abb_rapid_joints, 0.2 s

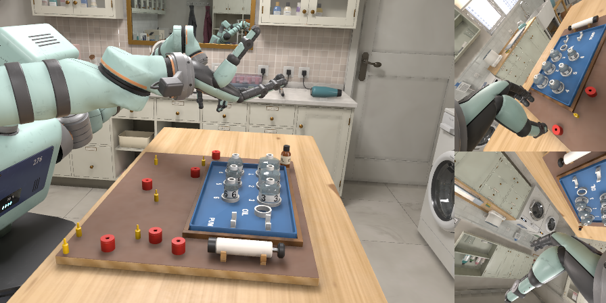R joints 150 74 -108 94 51 -15 -78, 708 -145 372, 78 22 59, 38 57 -72, 81, tips 13 -10 103, 18 89 104, 3 90 105. L joints 106 100 -47 105 134 -103 55, 521 330 187, -1 0 -100, -97 25 0, 45, tips 13 -10 105, 18 -68 105, 3 -68 105. Torso joints 94. Base. Camera 751 -708 425, -16 93 -33, 98 18 4
T_ROB_R: MoveAbsJ [150.2,74.4,-107.5,93.5,50.7,-15.0,-77.9], vmax, fine, tool0;
T_ROB_R: g_MoveTo 80.6;
T_ROB_R: Set_thumb [12.8,-10.4,103.3];
T_ROB_R: Set_index [17.8,89.0,104.3];
T_ROB_R: Set_middle [3.4,89.6,105.3];
T_ROB_L: MoveAbsJ [106.1,100.4,-46.6,105.4,134.3,-102.8,55.3], vmax, fine, tool0;
T_ROB_L: g_MoveTo 44.9;
T_ROB_L: Set_thumb [13.0,-10.5,104.7];
T_ROB_L: Set_index [17.9,-67.5,105.3];
T_ROB_L: Set_middle [3.1,-68.4,105.0];
Set_torso [93.7];
Set_base [0.0,0.0,0.0];

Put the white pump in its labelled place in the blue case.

T_ROB_R: MoveAbsJ [153.1,75.6,-107.9,95.0,74.8,-38.5,-67.7], vmax, fine, tool0;
T_ROB_R: Set_thumb [12.6,-10.3,103.3];
T_ROB_L: MoveAbsJ [106.1,100.4,-46.6,105.4,134.3,-102.7,55.3], vmax, fine, tool0;
T_ROB_L: g_MoveTo 45.0;
T_ROB_L: Set_thumb [13.0,-10.0,104.7];
T_ROB_L: Set_index [17.9,-67.7,105.3];
T_ROB_L: Set_middle [3.2,-68.5,105.0];
Set_base [0.2,0.0,0.0];
